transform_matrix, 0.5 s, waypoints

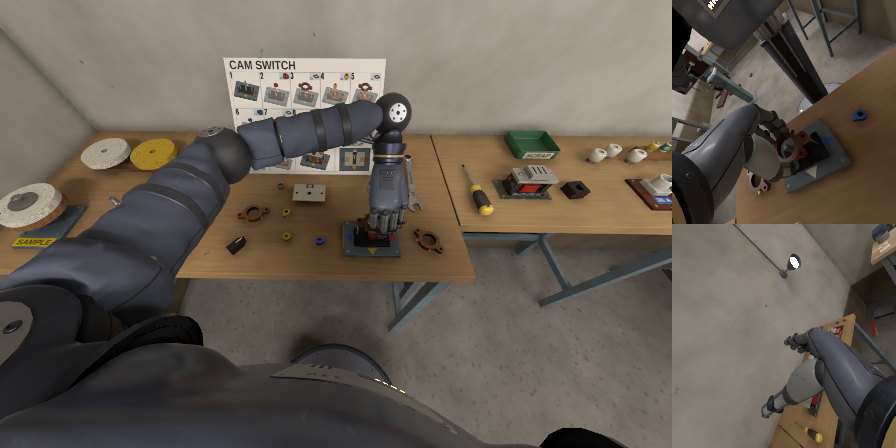R 358 -444 1327, 90 43 -4, 43 -90 0, 96, tips 15 -12 123, 21 106 124, 4 106 125, -13 107 122, -28 104 102. L 441 7 947, 0 -1 -100, 98 22 0, 45, tips 15 -16 124, 22 -75 125, 4 -75 126, -13 -71 122, -27 -71 110. Head 14 56. Camera 119 17 1394, 54 13 -83, 24 -97 0
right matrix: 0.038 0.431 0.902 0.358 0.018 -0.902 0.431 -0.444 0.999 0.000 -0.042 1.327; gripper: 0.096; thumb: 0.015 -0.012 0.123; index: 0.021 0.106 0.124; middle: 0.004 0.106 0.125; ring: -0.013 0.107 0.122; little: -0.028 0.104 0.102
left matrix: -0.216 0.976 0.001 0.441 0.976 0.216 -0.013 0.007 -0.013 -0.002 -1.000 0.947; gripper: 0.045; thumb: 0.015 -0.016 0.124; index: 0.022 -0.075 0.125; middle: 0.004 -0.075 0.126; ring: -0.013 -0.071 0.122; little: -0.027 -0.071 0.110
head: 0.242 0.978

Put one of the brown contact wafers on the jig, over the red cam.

right matrix: 0.037 0.431 0.902 0.358 0.018 -0.902 0.431 -0.444 0.999 0.000 -0.042 1.327
left matrix: -0.217 0.976 0.001 0.442 0.976 0.217 -0.013 0.007 -0.013 -0.002 -1.000 0.936; gripper: 0.030; thumb: 0.015 -0.030 0.122; index: 0.021 -0.069 0.124; middle: 0.004 -0.069 0.124; ring: -0.013 -0.069 0.122
head: 0.240 0.978
